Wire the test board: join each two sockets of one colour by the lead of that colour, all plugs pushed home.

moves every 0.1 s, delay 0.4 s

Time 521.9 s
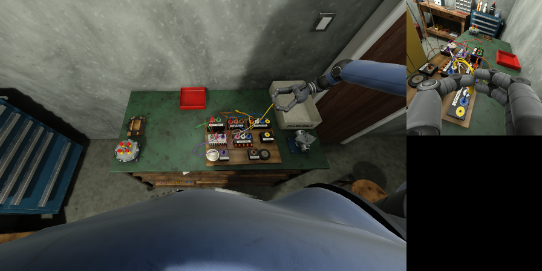C562 R598680393412544484477489597000t500489659i515508660m485511661e677572308 E500562

R499516498
R499505498
hold
hold
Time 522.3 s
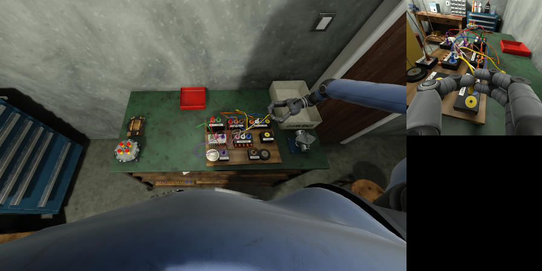C562 R600702391410540484481498598000t500489659i515508660m485511661e670586313 E500562

hold
hold
hold
hold
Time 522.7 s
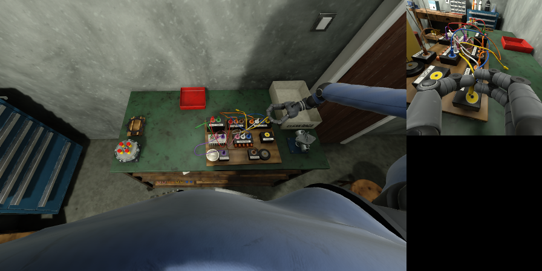C562 R600707391410540484481497598000t500489659i515508660m485511661e669589314 E500562

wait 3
R499498499
hold
hold
R498501499503498500500
R497504500506497501500
R497505501504498501500
R498504499
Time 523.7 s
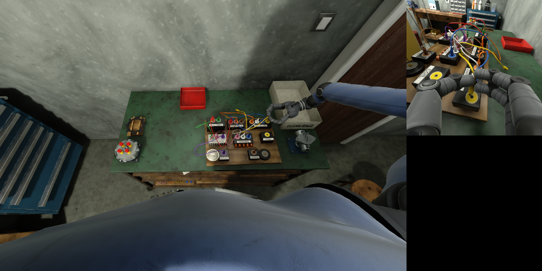C562 R600707391410541484481497598000t500489659i515508660m485511661e669588314 E500562

R498503498
R498502498
R499502498
hold
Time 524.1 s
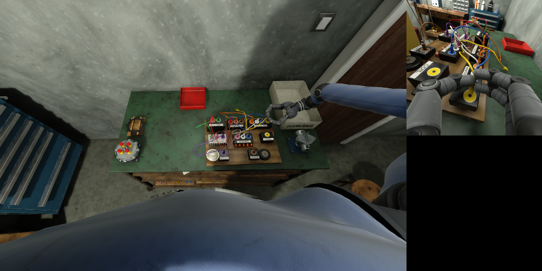C562 R599709391410540484478492597000t500489659i515508660m485511661e667589316 E500562

R502502498
R504503498
R506502498
R507501498t500504498m500495498
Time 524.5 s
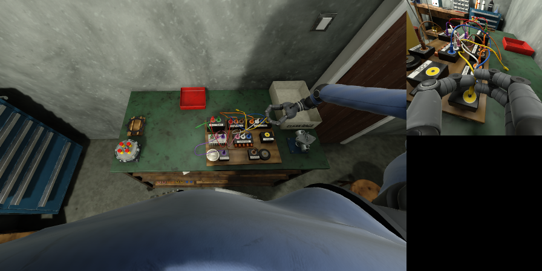C562 R599710392410541484478491597000t500490659i515508660m485512660e667590316 E500562

R507501498
R507502498
hold
hold
